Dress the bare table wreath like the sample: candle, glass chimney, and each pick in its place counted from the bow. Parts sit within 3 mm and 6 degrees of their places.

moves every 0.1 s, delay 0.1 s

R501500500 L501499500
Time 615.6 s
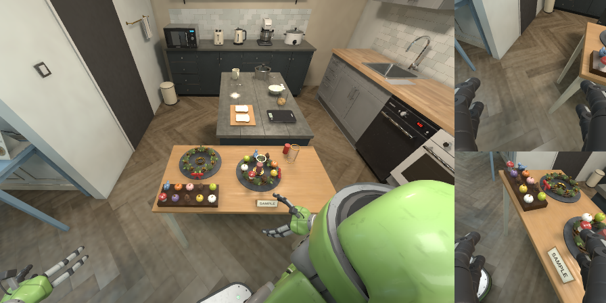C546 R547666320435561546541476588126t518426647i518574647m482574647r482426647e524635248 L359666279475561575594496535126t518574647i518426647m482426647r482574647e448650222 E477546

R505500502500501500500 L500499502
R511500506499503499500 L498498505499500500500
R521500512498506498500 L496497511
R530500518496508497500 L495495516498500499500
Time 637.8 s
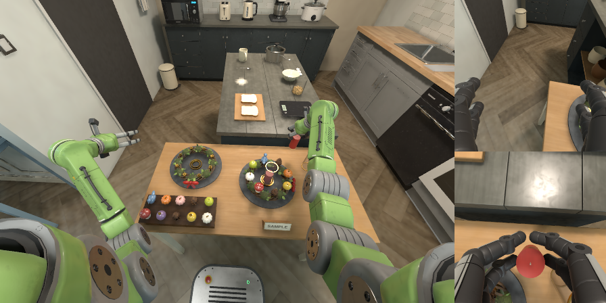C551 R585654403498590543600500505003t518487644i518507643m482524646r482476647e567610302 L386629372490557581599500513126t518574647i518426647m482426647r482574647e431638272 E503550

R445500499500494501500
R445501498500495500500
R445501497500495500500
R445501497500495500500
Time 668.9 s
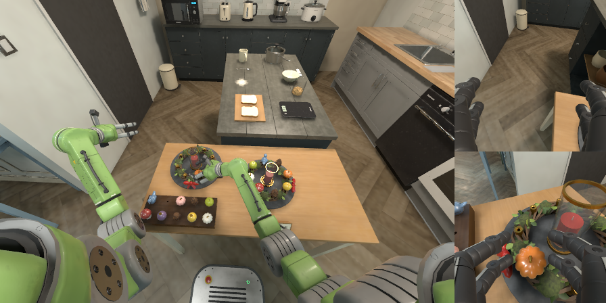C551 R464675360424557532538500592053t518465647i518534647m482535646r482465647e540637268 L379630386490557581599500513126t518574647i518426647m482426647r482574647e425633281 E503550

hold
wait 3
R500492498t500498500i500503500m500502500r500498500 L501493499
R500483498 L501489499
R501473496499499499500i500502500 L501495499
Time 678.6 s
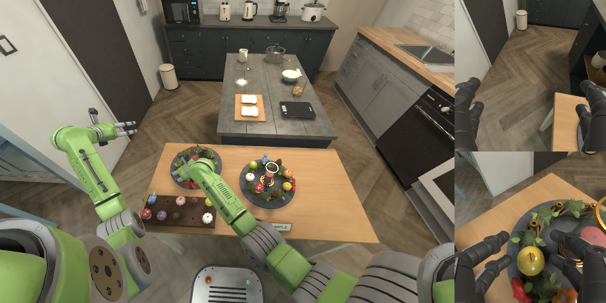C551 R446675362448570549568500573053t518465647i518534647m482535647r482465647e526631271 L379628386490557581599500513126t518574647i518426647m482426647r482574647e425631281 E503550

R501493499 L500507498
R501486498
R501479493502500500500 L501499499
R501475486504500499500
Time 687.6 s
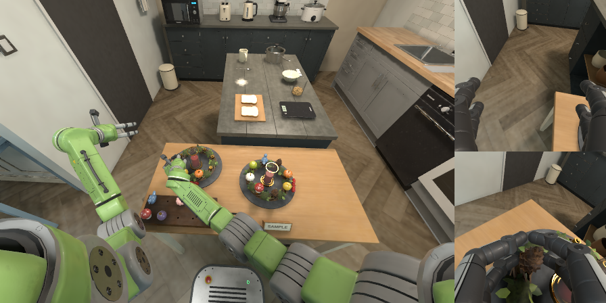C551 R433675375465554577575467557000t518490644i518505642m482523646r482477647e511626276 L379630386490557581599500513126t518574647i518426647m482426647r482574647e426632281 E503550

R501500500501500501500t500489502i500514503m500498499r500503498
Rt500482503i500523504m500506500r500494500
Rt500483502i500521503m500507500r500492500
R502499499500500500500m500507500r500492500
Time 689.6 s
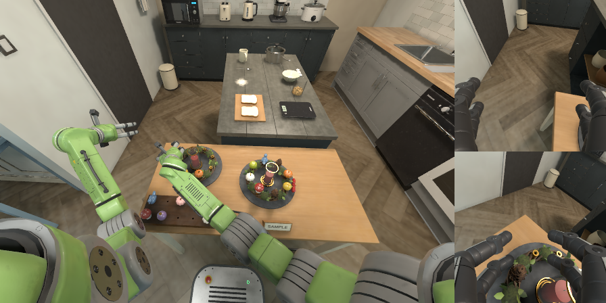C551 R433656375465553577575467557046t518469646i518531646m482531646r482469646e512624274 L379630386490557581599500513126t518574647i518426647m482426647r482574647e426632281 E503550

hold
B500503500
B500511500
B499523501
B498535501
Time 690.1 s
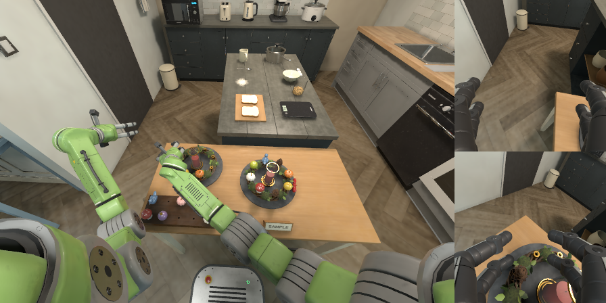C551 R432655375464553577575468557046t518469646i518531646m482531646r482469646e510624275 L378629386489557581599500513126t518574647i518426647m482426647r482574647e423632281 E503550

B498544501
B498549501
B498550502
B498547502
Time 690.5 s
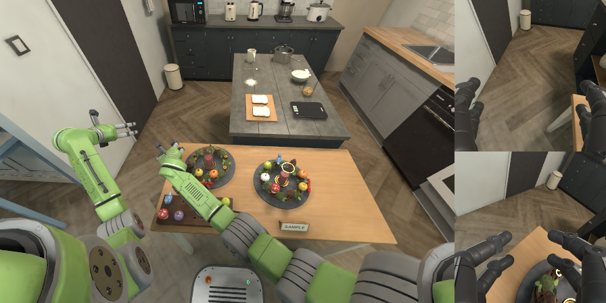C551 R433656375465554577575467557046t518469646i518531646m482531646r482469646e513624275 L379631386490557581599499513126t518574647i518426647m482426647r482574647e427632281 E503550

B499542502
B499533501
B499522500
B500510500
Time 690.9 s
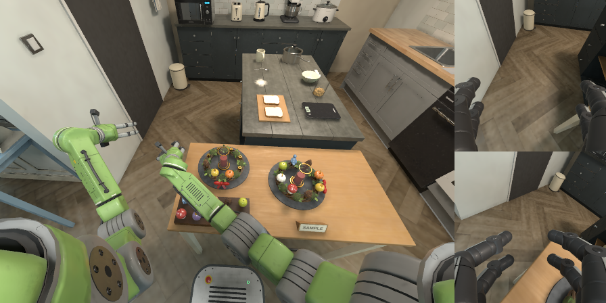C551 R435656375465554577575467557046t518469646i518531646m482531646r482469646e515624274 L381631386490557581599499513126t518574647i518426647m482426647r482574647e428632281 E503550

hold
hold
hold
hold
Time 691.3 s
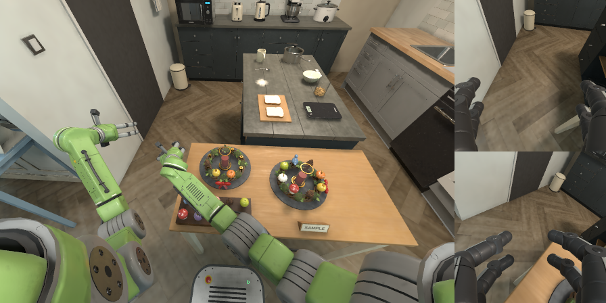C551 R433655375465553577575468557046t518469646i518531646m482531646r482469646e512624274 L380630386489557581599500513126t518574647i518426647m482426647r482574647e425632281 E503550

hold
hold
hold
hold
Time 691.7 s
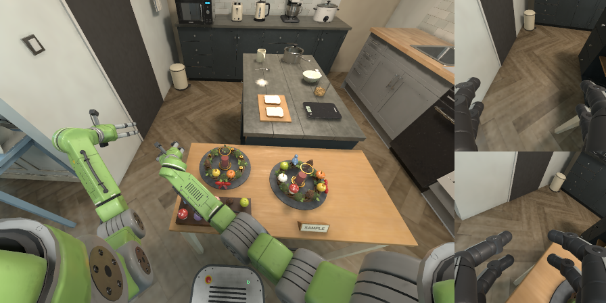C551 R433656375465554577575467557046t518469646i518531646m482531646r482469646e513624274 L379630386490557581599500513126t518574647i518426647m482426647r482574647e426632281 E503550

hold
hold
R502495494499499500500t500495500i500506500m500505500r500495500 L498496495500499500500
R504493487498498501500t500489500i500511500m500511500r500489500 L493494489500498500500
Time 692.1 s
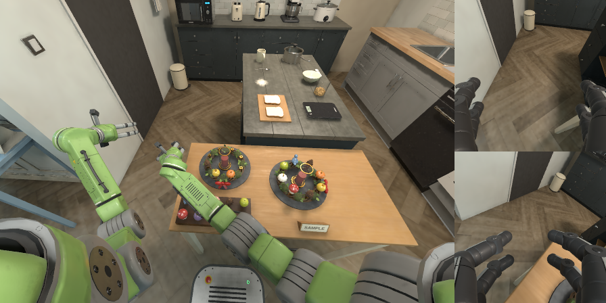C551 R433655375465554576575468558048t518468646i518532646m482532646r482468646e513624274 L379630385489557581599500513126t518574647i518426647m482426647r482574647e426632280 E503550

R508495475497497502500t500484500i500516500m500516500r500484500 L486497480500496500500
R512500465495496502500t500483500i500518500m500518500r500482500 L481503471500494500500
R515505457493495503500t500487500i500514500m500514500r500486500 L477510464500492500500
R516508452492494503500 L474514461500491501500
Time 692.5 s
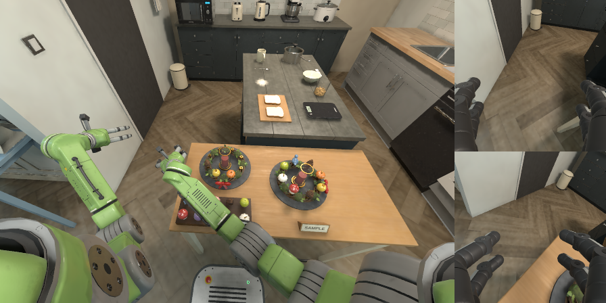C551 R437655362459558570573474564087t518448647i518551647m482551647r482449647e521629266 L371631375483557580598500521126t518574647i518426647m482426647r482574647e426634275 E503550

R517511450492493503500 L472517459500490501500
R516512450492493503500 L471517459500490500500
R516513449491493502500 L470517459500490500500
R516512449491492502500 L471517460500491500500
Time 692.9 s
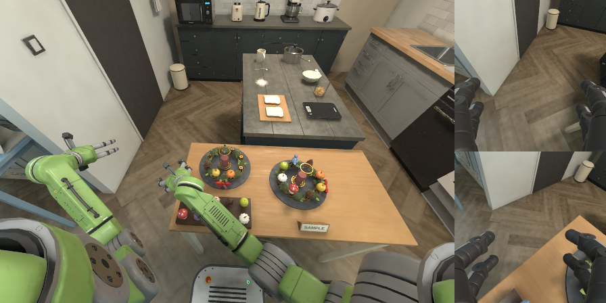C551 R443660341450563559567485573092t518446647i518554647m482554647r482446647e533634255 L358639358472557577594500534126t518574647i518426647m482426647r482574647e427639266 E503550

R516512449491492502500 L475515464500492501500
R516512451491493501500 L479512470500493501500
R514511456492493501500 L485508478500494500500
R512509462493494501500 L490506485500496500500
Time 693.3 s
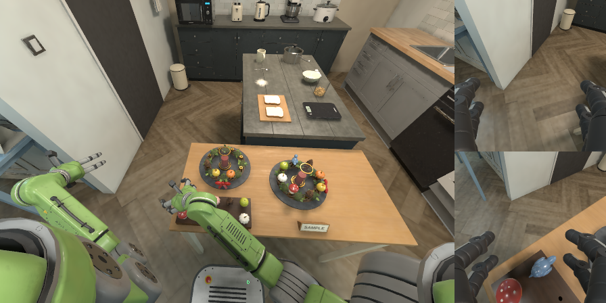C551 R449665321443569545559495581092t518446647i518554647m482554647r482446647e544635245 L348644346464557574590500544126t518574647i518426647m482426647r482574647e429641261 E503550

R509507472495496501500 L495503492
R506505481496497500500
R503502490 L501499499
R502500496
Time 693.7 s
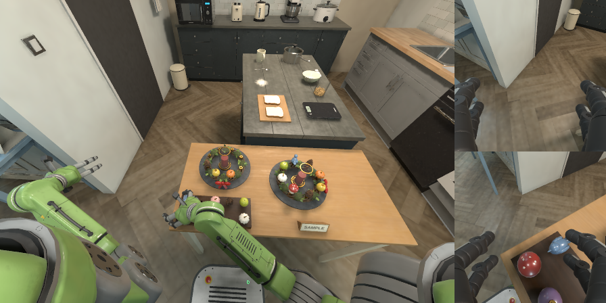C551 R451667312441570539555500584092t518446647i518554647m482554647r482446647e549635241 L347645344463557573589500545126t518574647i518426647m482426647r482574647e429641260 E503550

hold
hold
R501506499t500505500i500497500m500497500r500503500
R501513499t500511500i500491500m500492500r500508500
R501518499t500513500i500488500m500488500r500512500
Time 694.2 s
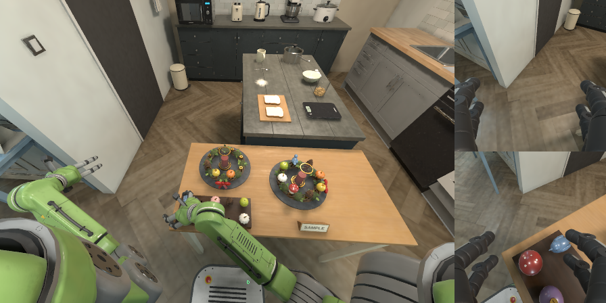C551 R452669312441571539555500584088t518448647i518553646m482553647r482447647e549636241 L347645344463557573589500545126t518574647i518426647m482426647r482574647e429641260 E503550

R500518499t500508500i500488500m500488500r500512500
R500514499t500504500i500488500m500488500r500512500
R501509499t500502500i500488500m500488500r500512500
R501504499t500504500i500488500m500488500r500512500
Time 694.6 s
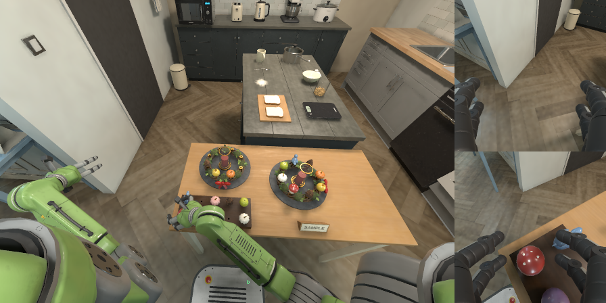C551 R451676312441571539555500584063t518459647i518538647m482539647r482461647e550637240 L347645344463557573589500545126t518574647i518426647m482426647r482574647e429641260 E503550

Rt500509500i500488500m500488500r500512500
Rt500512500i500488500m500488500r500512500
Rt500512500i500495500m500493500r500506500
Rt500512500i500495500m500500499r500500499
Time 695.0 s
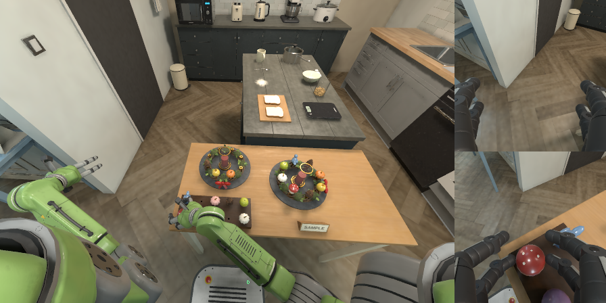C551 R451677312441571539555500584038t518470647i518524647m482527647r482473647e550637240 L347645344463557573589500545126t518574647i518426647m482426647r482574647e429641260 E503550

Rt500501499i500497499m500495498r500505498
Rt500501499i500492498m500489497r500511497
Rt500502498i500489496m500485496r500516496
Rt500504498
